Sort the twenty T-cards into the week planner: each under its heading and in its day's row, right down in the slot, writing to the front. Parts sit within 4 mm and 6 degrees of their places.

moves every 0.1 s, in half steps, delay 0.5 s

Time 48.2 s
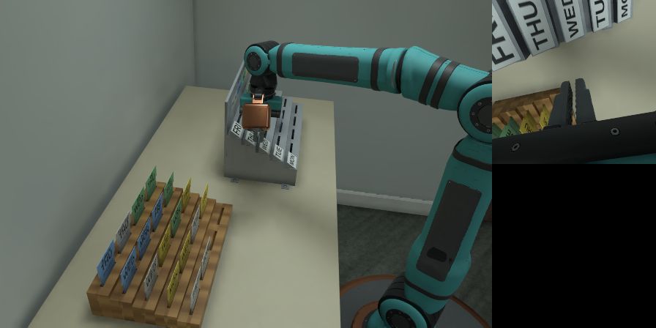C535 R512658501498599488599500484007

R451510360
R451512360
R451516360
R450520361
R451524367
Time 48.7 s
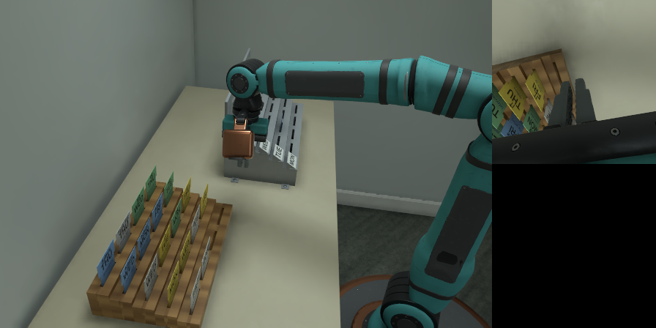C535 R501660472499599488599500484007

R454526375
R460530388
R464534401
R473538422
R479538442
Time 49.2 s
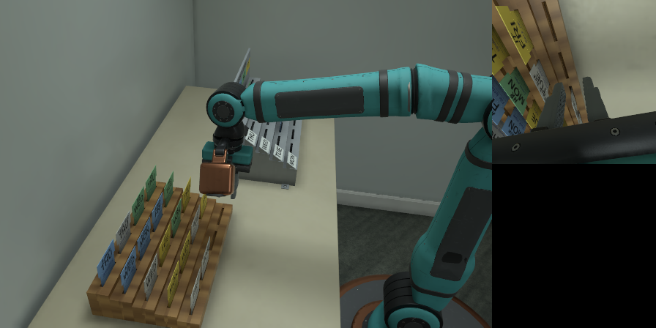C535 R492663447499599488599499484025

R487526465
R494514483
hold
hold
hold
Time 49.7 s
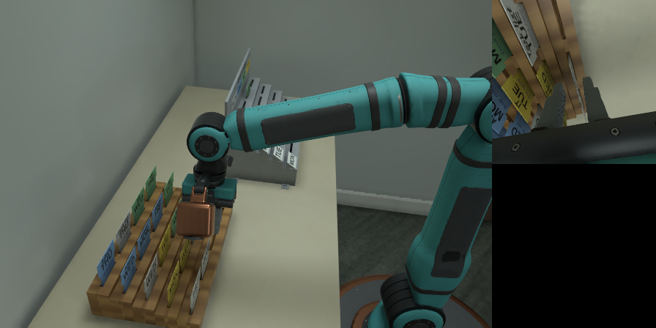C535 R483670421498599488599500484025

hold
hold
R502498503
hold
hold
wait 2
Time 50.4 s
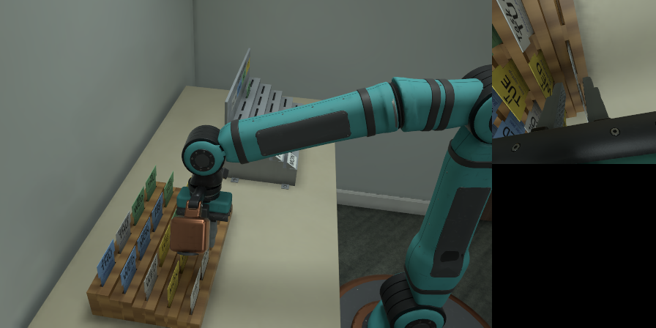C535 R481673417498599487599500484025

R501520502
R501540502
R501552502
R503544501
R503528501
hold
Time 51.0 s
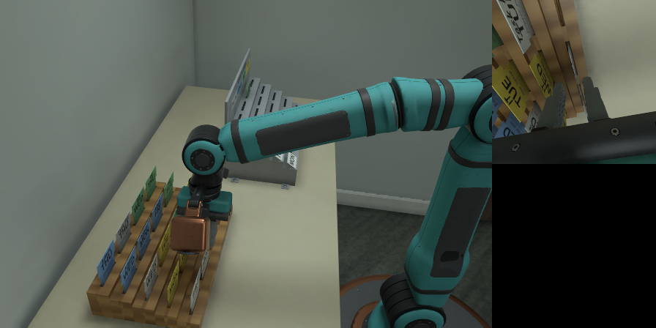C535 R481673417498599487599500484025

hold
R502498499500500500490
hold
hold
hold
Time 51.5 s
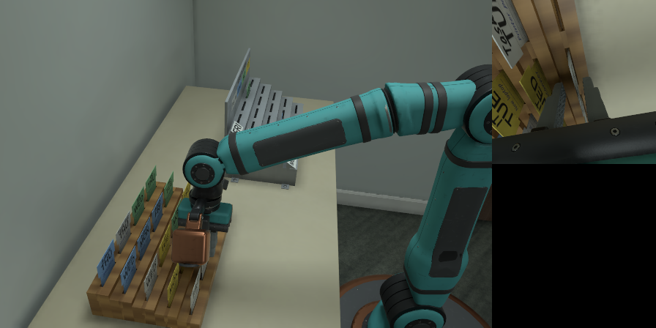C535 R481682418498599487599500484025

R501498502500500500486
hold
hold
hold
R502478499
R502456499
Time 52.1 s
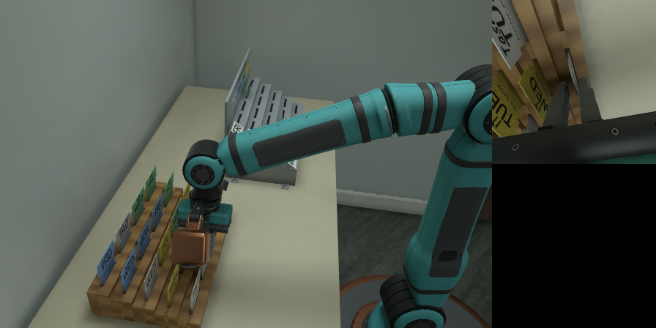C535 R481682417498599487599500484015

R506434506
R511424517
R522422538
R533422557
R544428579
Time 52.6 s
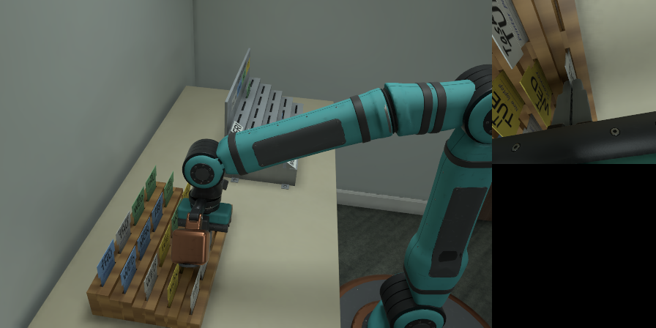C535 R481682418498599487599499484000

R551430593
R557436606
R562440613
R565446618
R567452621
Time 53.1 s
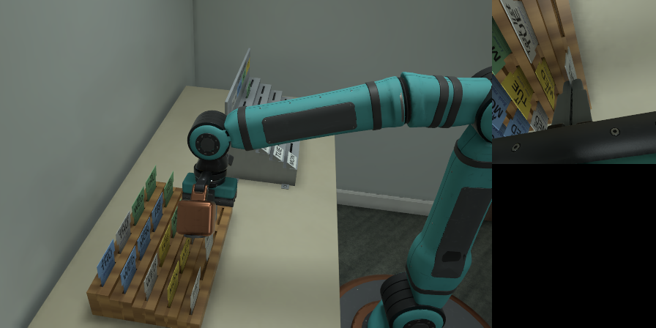C535 R484668422498599487599500484000

R568458623
R569464624
R571470623
R572474625
R573478627
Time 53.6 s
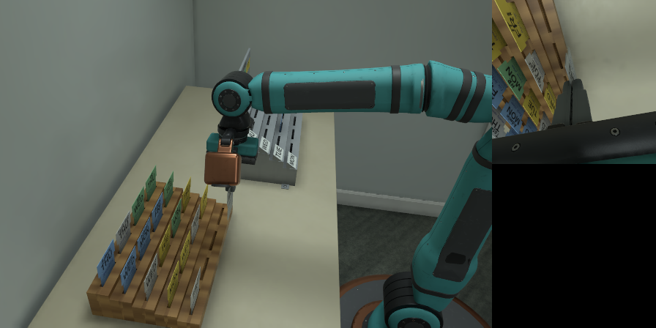C535 R496654446498599486599500484000

R574482628
R574488628
R574492631
R574496631
R574500631
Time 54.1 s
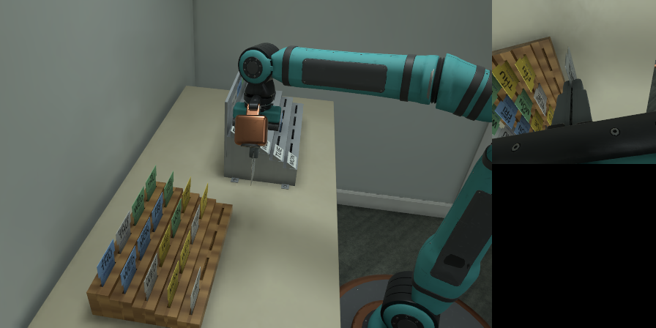C535 R510647471498599486599500484000

R573506629
R571514630
R568522630
R564530628
R556540619
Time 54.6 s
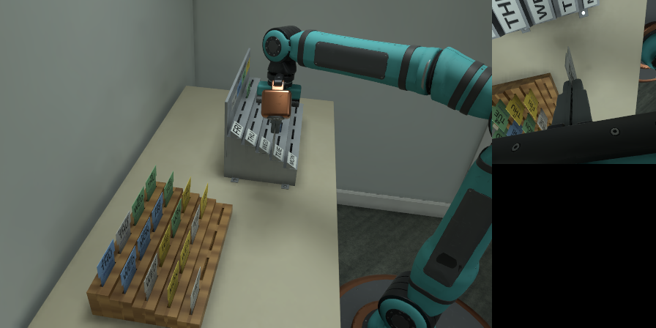C535 R524645495498599486599500484000

R548548607
R534558585
R519564562
R504564531
R493558507
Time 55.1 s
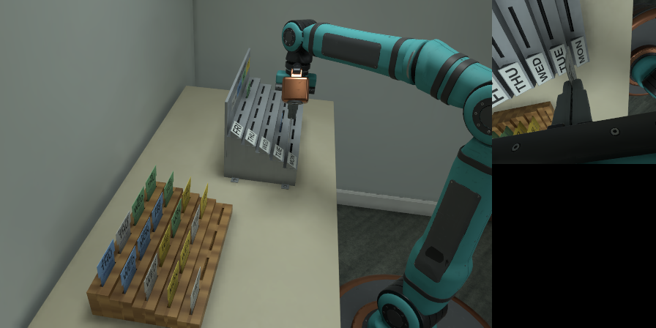C535 R539649524498599486599500484000

R492538495
hold
hold
hold
hold
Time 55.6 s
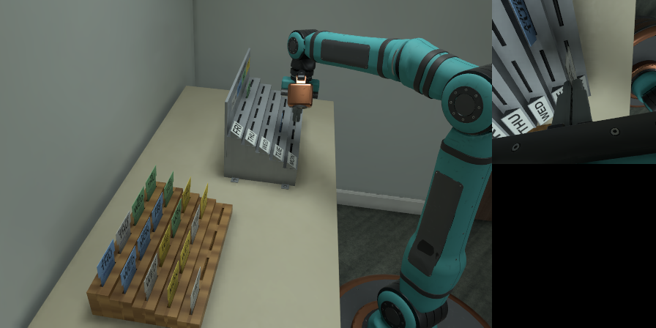C535 R544661539498599487599500484000

hold
R502498496
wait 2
R499506496
R499514496
R499522496
R501526497
R501536497
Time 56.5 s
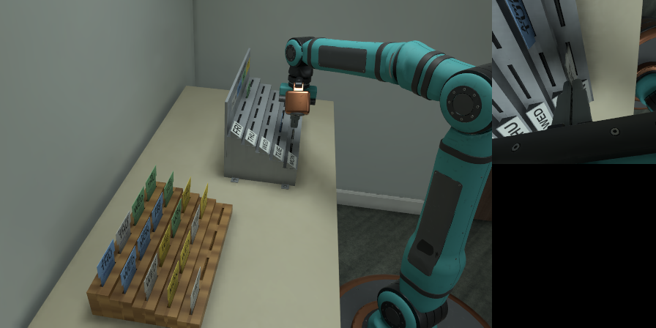C535 R543665538498599487599500484000

R502546499
R503554498
R503554498
R502544499
R501532497
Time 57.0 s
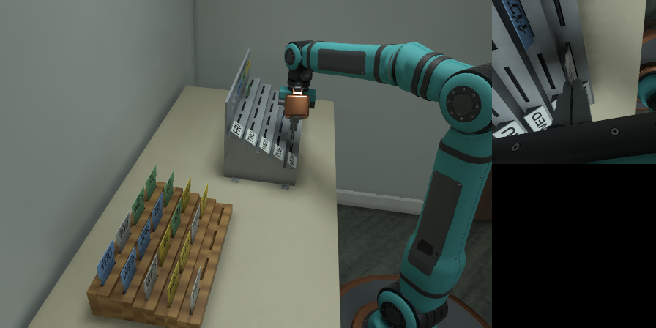C535 R543668538498599487599500484000

R501518497
hold
hold
hold
R502498499500500500510
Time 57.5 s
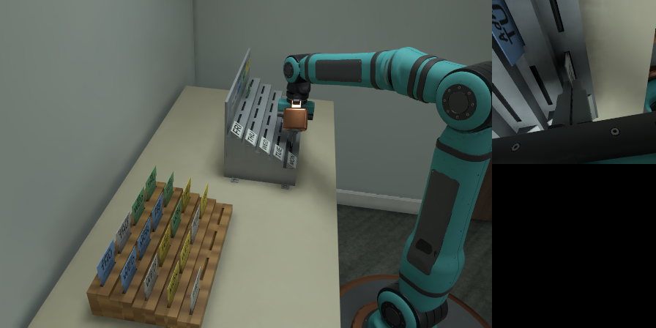C535 R543679538498599487599499484000

R502498499500500500508
hold
hold
hold
hold
